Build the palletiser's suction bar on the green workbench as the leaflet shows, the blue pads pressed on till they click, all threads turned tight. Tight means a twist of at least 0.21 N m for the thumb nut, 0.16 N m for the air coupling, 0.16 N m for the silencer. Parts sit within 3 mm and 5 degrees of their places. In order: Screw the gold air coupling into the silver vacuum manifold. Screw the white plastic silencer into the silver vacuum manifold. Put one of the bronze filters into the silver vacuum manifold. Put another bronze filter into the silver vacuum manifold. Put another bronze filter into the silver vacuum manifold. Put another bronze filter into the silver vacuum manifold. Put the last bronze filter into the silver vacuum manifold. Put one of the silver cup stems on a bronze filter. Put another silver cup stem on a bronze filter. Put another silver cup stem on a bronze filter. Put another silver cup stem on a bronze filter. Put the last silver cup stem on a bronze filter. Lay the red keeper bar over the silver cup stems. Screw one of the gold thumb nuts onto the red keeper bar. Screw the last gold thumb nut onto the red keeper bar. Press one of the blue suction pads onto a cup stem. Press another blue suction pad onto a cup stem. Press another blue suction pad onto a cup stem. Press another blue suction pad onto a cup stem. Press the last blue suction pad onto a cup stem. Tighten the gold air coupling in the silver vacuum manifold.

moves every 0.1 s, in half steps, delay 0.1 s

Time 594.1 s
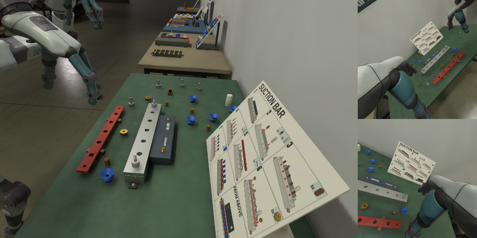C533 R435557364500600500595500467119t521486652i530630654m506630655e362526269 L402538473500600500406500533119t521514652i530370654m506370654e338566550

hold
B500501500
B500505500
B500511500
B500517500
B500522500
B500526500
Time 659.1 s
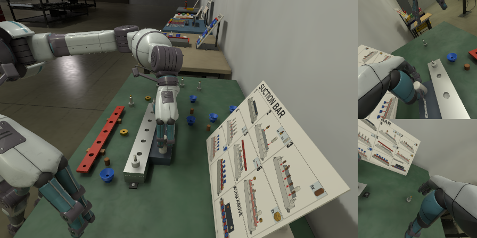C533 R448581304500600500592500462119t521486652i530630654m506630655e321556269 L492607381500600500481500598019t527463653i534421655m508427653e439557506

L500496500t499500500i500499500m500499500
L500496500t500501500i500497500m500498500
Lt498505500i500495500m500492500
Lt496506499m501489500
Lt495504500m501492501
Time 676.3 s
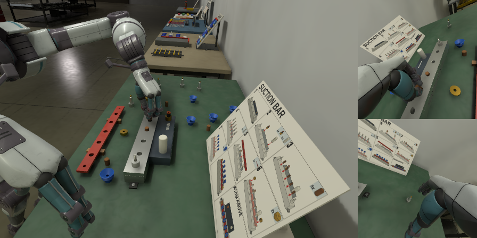C533 R448581304500600500592500462119t521486652i530630654m506630655e321556269 L473608422503600500427503568004t522454653i534430654m509428655e420548550

L500504502
L500508500
L500510498
L500514500
L500514500
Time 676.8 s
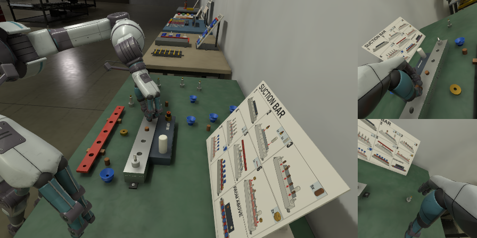C533 R448581304500600500592500462119t521486652i530630654m506630655e321556269 L474611422505600499427504568004t522454653i534430654m509428655e419549551

L500510500
hold
hold
Lt500495498i499502499m500503498
L500500500t501500500i500501500m500501500
L500498500t500501500i500499500m500499500
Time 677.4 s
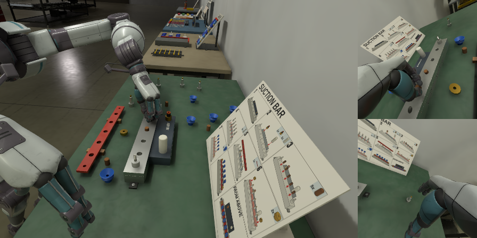C533 R448581304500600500592500462119t521486652i530630654m506630655e321556269 L474612422505600499427504568005t522454653i534430654m509428654e420550551

hold
L500498500t500501500i500499500m500499500
Lt500501500i500499500m500498500
Lt500505500i500495500m500495500
Lt499506500i499493500m500494500
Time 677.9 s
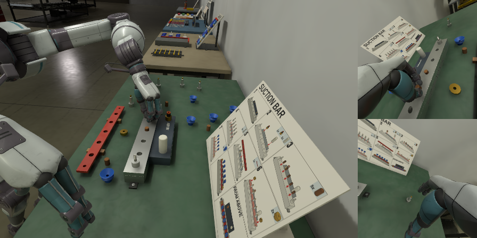C533 R448581304500600500592500462119t521486652i530630654m506630655e321556269 L474611422505600499427504568010t522457653i534428655m509426655e420550551

Lt499505500i500495500m500496500
Lt500502500i500498500m500499500
L500498500t500501500e498488500
L500486502500498500500t500504500i500496500m500497500e498488498
L501470506m500496500e496490501
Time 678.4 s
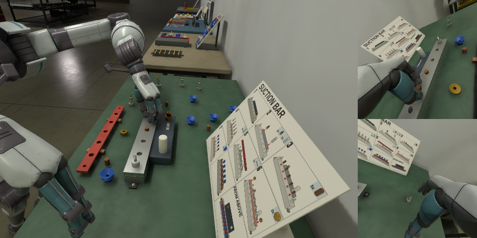C533 R448581304500600500592500462119t521486652i530630654m506630655e321556269 L474611422505600499427504568020t522462653i534422655m509422655e419548551

L504456523500496502500e488490512
L511446543500494502500e477486526
L518450570500492502500e466494541
L524466594502492502500e455504557
L528484604501494504500e453518561
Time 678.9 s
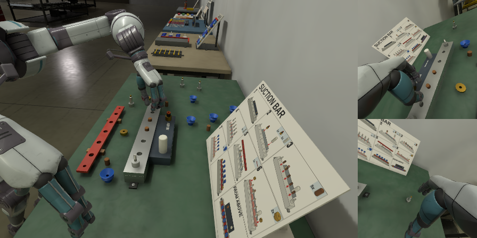C533 R448581304500600500592500462119t521486652i530630654m506630655e321556269 L476599433504600499423504564028t521466653i534418655m509418655e412547560

L530498607501494504500e451522560
L528514606502494502500e452528556
L527524602500494502500e452532553
L525534592500492502500e458528543
L522542581502492502500
